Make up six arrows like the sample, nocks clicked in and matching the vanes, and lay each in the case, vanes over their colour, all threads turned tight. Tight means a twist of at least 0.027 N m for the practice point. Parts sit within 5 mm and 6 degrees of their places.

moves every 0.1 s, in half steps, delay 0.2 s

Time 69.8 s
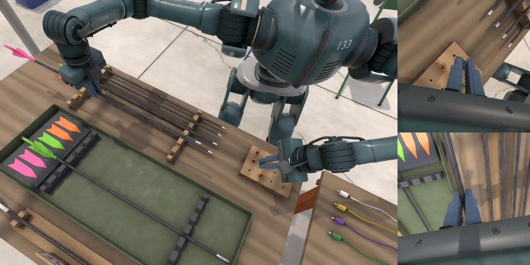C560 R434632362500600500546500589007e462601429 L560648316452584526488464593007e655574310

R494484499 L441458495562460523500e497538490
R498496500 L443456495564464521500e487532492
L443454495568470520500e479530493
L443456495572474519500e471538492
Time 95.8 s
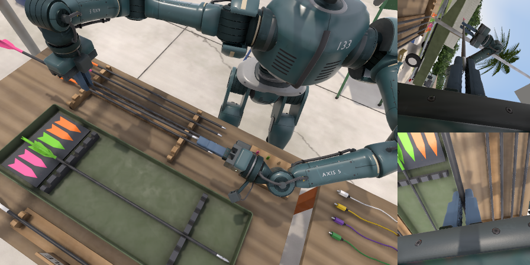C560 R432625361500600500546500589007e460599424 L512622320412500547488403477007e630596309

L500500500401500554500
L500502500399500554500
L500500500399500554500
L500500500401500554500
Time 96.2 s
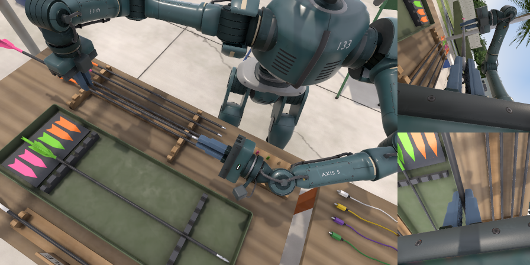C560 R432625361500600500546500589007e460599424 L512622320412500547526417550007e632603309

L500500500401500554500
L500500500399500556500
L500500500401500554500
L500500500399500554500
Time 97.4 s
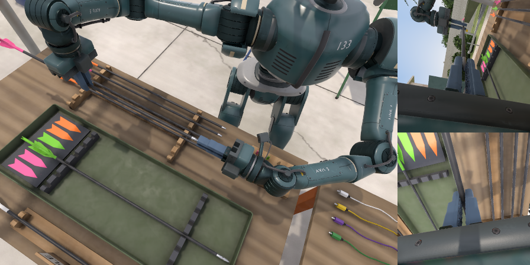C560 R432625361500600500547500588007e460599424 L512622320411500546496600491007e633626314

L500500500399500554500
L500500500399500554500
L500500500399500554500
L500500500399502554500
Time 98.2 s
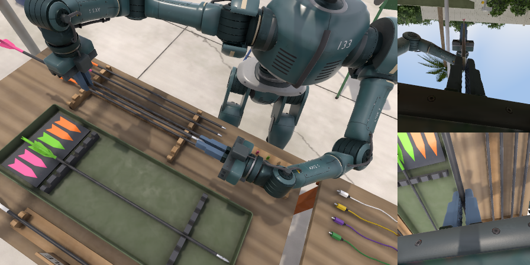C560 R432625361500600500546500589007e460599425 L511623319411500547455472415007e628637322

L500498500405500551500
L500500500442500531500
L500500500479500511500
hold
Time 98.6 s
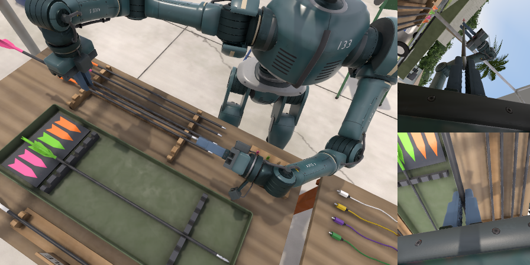C560 R432625361500600500546500589007e460599425 L512622320411500546478412459007e626641325

hold
L500500500500500500513
hold
hold
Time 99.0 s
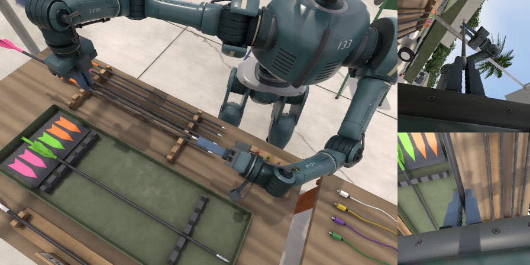C560 R432625361500600500546500589007e460599425 L512622320411500546480410462008e626642326

hold
L502500500
L509500495
L523500488
L542504483497500496500
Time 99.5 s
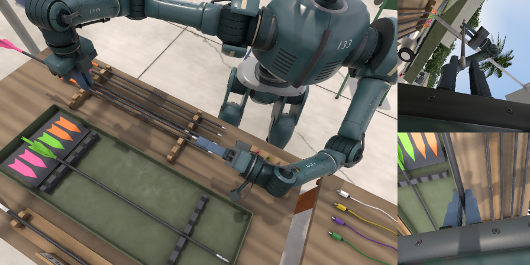C560 R432625361500600500546500589007e460599424 L512622320411500546480409462020e626642325

R500498500500502500500 L556512481493502491500
R500498500500512500500 L566528494478502477500
R500500500500522500500 L569546512464504463500
R500500500500540500500 L571562528454506450500
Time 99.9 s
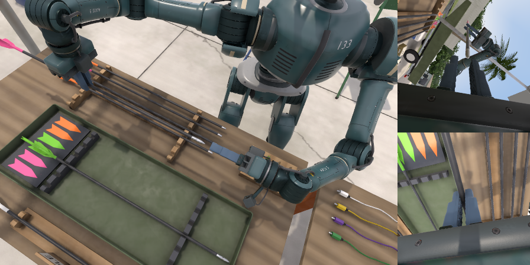C560 R432625361500600500548500588007e460599424 L522625316412507546475409467020e633642323

R500500500500556500500 L574572535447508441500
R500500500500564500500 L578574537446512439500
R500500500500568500500 L582574534448516437500
R500500500500570500500 L582572532450518437500
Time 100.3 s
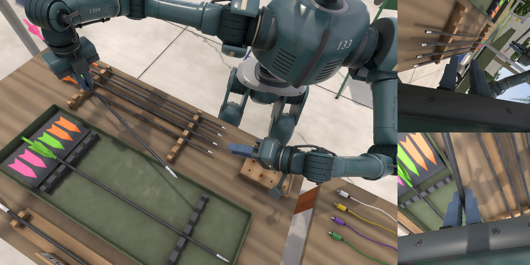C560 R432625361500600500575500566007e460598424 L538639323427556539440420501020e649631315

R500500500500570500500 L582566532452518437500
R500500500500568500500e502506498 L581560530456520436500
R500500500500570500500 L577554527462520439500e448440490
R500500500500570500500 L556538520473514454500e451462497
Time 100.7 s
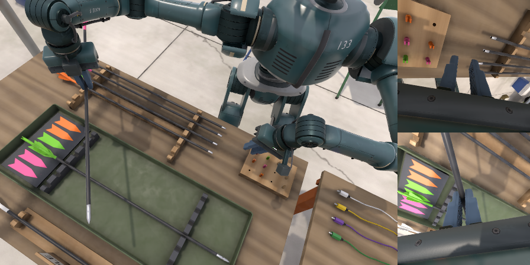C560 R432625361500600500598500518007e460598425 L557654330468593517413464534020e649615309

R500500500500570500500 L536522513483510470500e464484501
R500500500500570500500 L517512507492506485500e480492501
R500500500500570500500
R500498500500570500500
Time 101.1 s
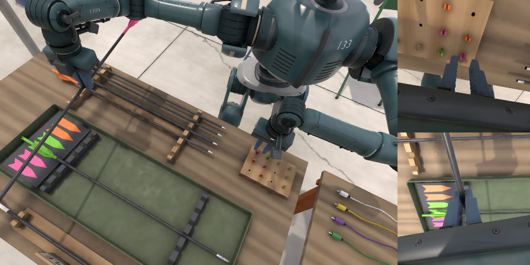C560 R432625361500600500593500464007e460599424 L568662334499600500411499546020e640607308

R500500500500570500500
R500500500500570500500
R500500500500570500500
R500500500500570500500
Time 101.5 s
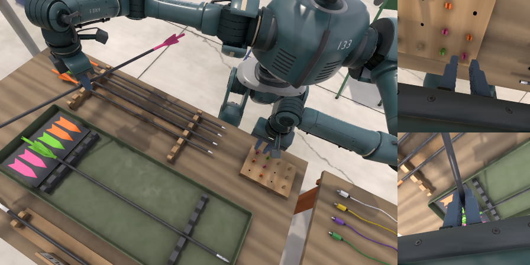C560 R432625361500600500561500421007e460598424 L568662334500600499412500547020e639606308

R500500500500570500500
R500500500500570500500e502504498
R500500500500570500500
R500500500500568500500
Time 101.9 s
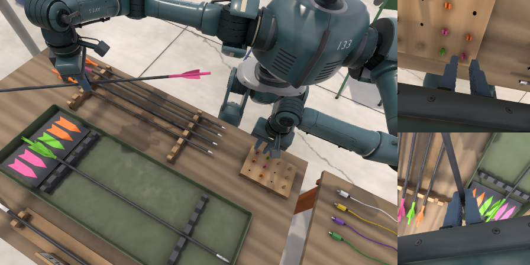C560 R432625361500600500511500401007e460598425 L568662334500600500412500547020e639606308

R500500500500562500500
R500500500500546500500
R500500500500530500500
R500500500500514500500
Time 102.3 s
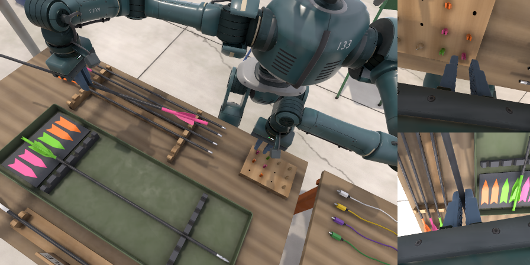C560 R432625361500600500463500407007e460598425 L568662334500600500412500547020e639606308

R500498500500504500500
hold
R500500500
hold
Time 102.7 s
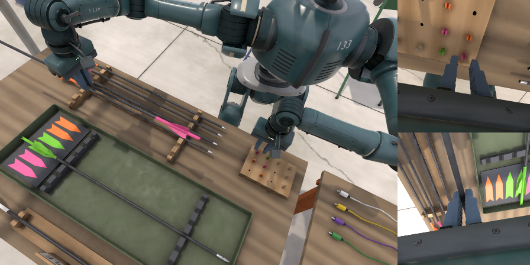C560 R432625361500600500454500411007e460598425 L568662334500600500412500547020e639606308

L500506502
L500512502
L500520502
L500526502
L500528502
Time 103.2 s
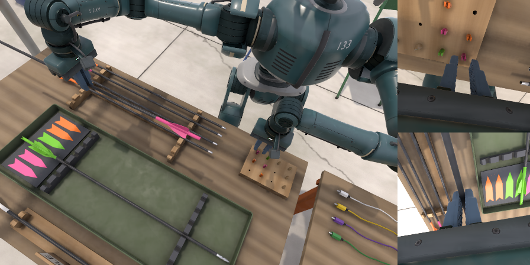C560 R432625361500600500454500411007e460598425 L568663334500600500412500547020e639607308

L500526500
L502520500
L500512500
hold
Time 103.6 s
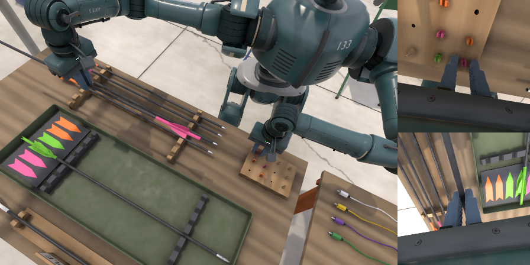C560 R432625361500600500454500411007e460598425 L568669334500600500412500547020e639610308

hold
L500500500502500500480
hold
hold
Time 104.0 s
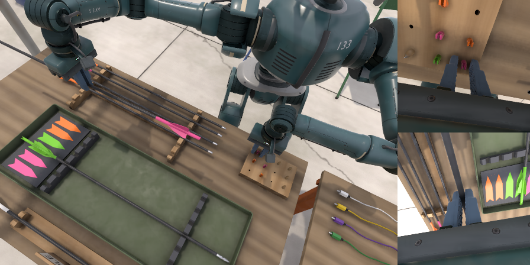C560 R432625361500600500454500411007e460598425 L568670334500600500412500547020e639611309

hold
hold
hold
L500492500
L500482500
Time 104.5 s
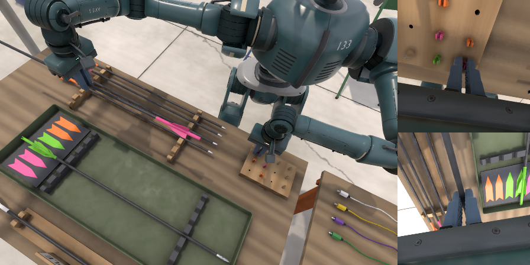C560 R432625361500600500454500411007e460598425 L568670334500600500412500547007e639611309

L500470500
L498460498500496502500
L489454494506486511500
L476454489515476520500
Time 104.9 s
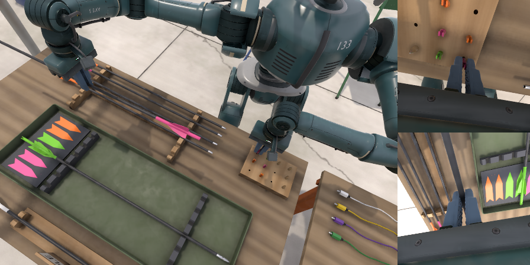C560 R432625361500600500454500411007e460598425 L568665334500600500411500546007e639609308

L463458483525464531500
L452460479532452538500
L448458476538448539500
L445456474546448539500
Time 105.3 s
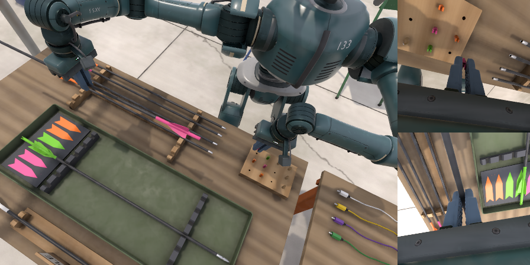C560 R432625361500600500454500411007e460598425 L562655331480597512405478523007e644609308

L448456476550452537500
L450454475554456534500
L449452473557460532500
L449450473561462529500
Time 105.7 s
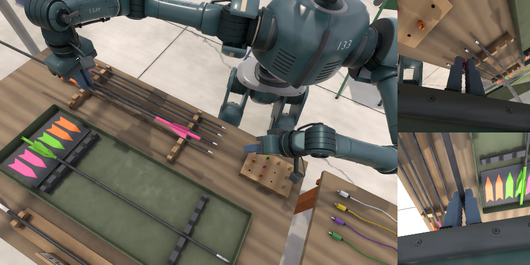C560 R432625361500600500454500411007e460598425 L550646326446579530416452474007e652618310

L449450473565468527500
L451450473567472526500
L453450471571478526500
L455450472570484524500
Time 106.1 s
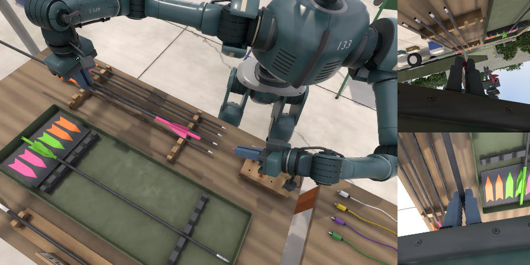C560 R432625361500600500454500411007e460598425 L539634319422546542439460431007e652629314

L454454479564488521500
L453462487551494517500
L454476501532498509500
L454490515515498504500
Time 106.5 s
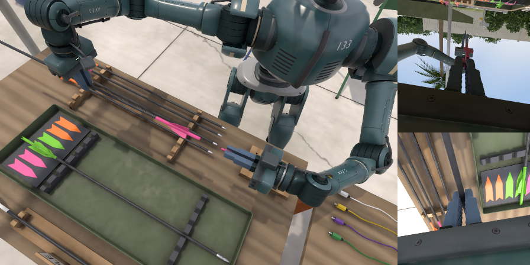C560 R432625361500600500454500411007e460598425 L528624314412509547453492412007e643639319

L464498516506498501500
L477500512
L491500505
hold
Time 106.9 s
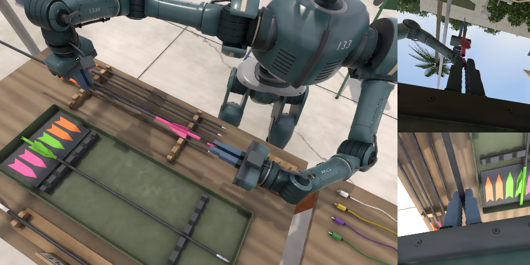C560 R432625361500600500454500411007e460598425 L520622316411500547453501411007e634640322

hold
L498500502494500503500
L494500503487500508500
L493498505483500511500
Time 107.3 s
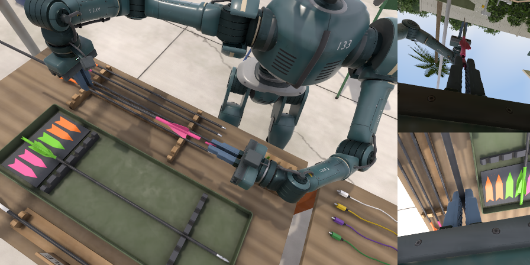C560 R432625361500600500454500411007e460598425 L519622316411500546454500411007e633640322

L493498505481500509500
L492498503481500509500
L492498503481500511500
L493500505485500508500
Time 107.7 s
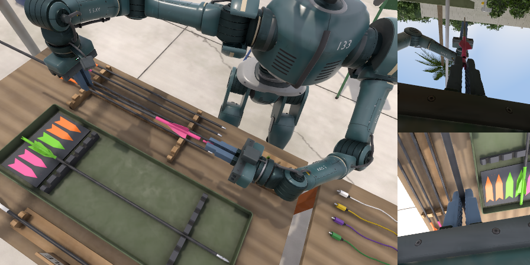C560 R432625361500600500454500411007e460598425 L517621318411500546454485412007e632641323

L491500505
L491500505
L491500505
L493500505
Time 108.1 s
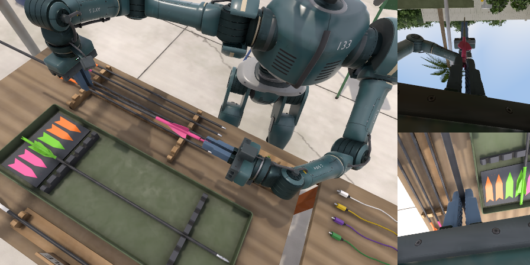C560 R432625361500600500454500411007e460598425 L515621318411500546455476414007e630641323

L492500503
L492500503
L492500503
hold
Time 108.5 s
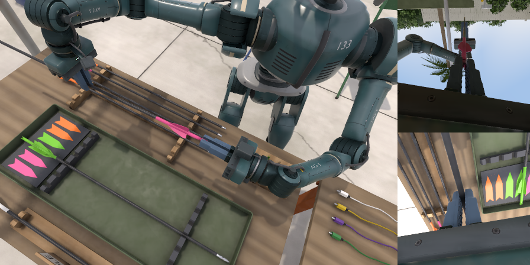C560 R432625361500600500454500411007e460598425 L514621319411500546455476414007e628641324

hold
R502500498500500500500
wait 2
L497500505
L495500505
L493500507
L489498508
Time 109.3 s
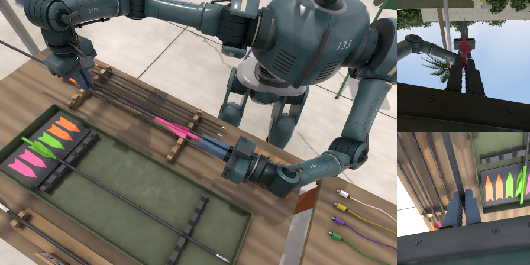C560 R431625362500600500454500411007e460598425 L513621319411500546455476414007e628641324

L487498510
L485498510
L486500512
hold
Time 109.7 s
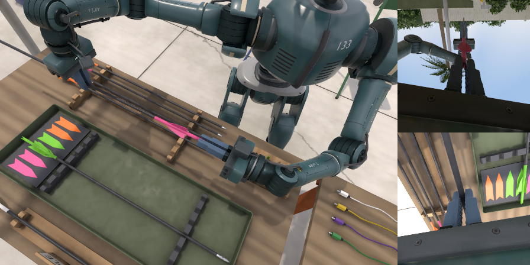C560 R431625362500600500453500412007e460598425 L512621320411500546455476414007e627640324

hold
R509498495
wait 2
L491498509
L493498509
L497498507
L501498504
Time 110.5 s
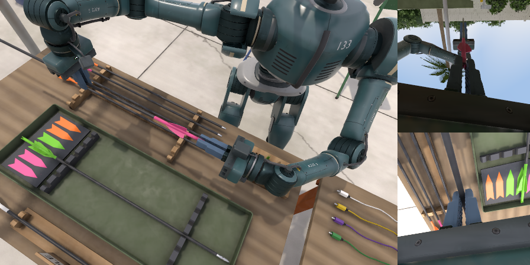C560 R431625362500600500453500412007e460598425 L512621320411500546455476414007e627640324

L504498501
L506500499
L506500499
L506500497
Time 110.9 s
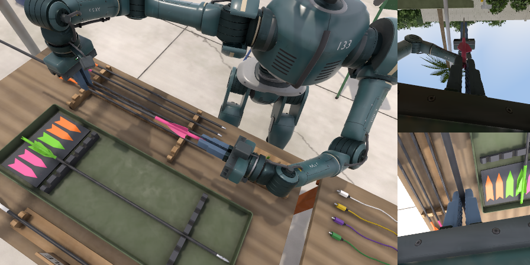C560 R431625362500600500454500411007e460598425 L513621320411500546455476414007e628640324

hold
hold
L504500497500500500513
hold
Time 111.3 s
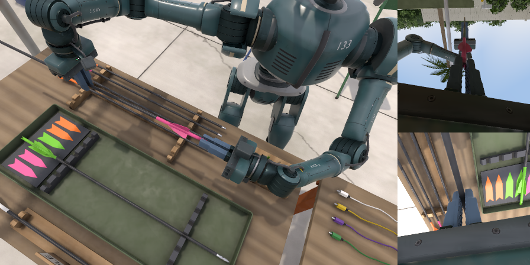C560 R432625361500600500454500411007e460598425 L513621320411500546455476414007e628641324

hold
hold
L502500500
L511500494
R500500498 L525500488
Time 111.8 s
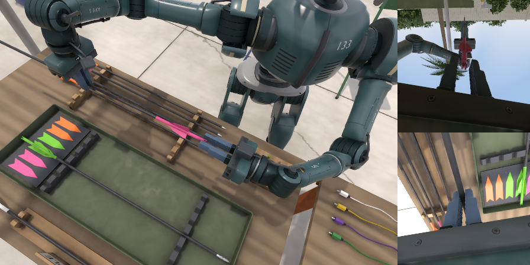C560 R432625361500600500454500411007e460598425 L514621319411500546455476414020e629641324

R501502494502490500500 L541504480503500495500
R502502488502476500500 L555508475510500486500
R505504477502456500500 L558516483525498468500
R505506467502440500500 L556526498539494450500
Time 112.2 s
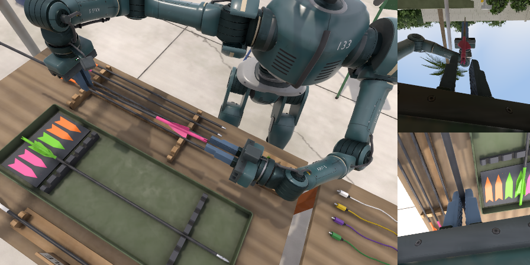C560 R432625361500600500456500410007e460598424 L519621317411501546455477414020e633641323

R506508461502432502500 L552534506547488436500
R507508454502428502500 L550538509554482429500
R507510450504428501500 L550538511556476427500
R508510444504426501500 L550538511554470427500
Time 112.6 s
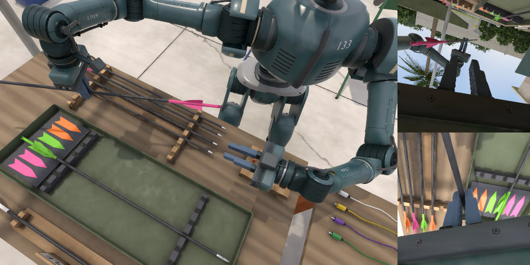C560 R433627354500600502498502400007e459596419 L532627315413520544458517411020e648635317

R507512442502426502500 L550538511552464429500
R507512440500428502500 L552538510550458432500
R508512436502428502500e499484452 L554538510546452432500e517462491
R510512432503426504500 L554536510542448433500e517436489
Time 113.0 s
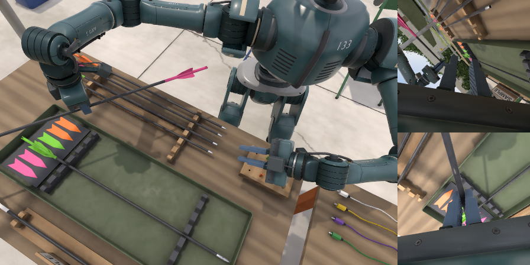C560 R435629342497600504552505415007e458594408 L543635318422548540501565424020e659620311

R510510432501428504500 L552536508539442435500
R510514432501428504500 L554534508535436438500
R509514428499426504500 L554536510529432439500
R511514424499426504500 L556536508525428441500
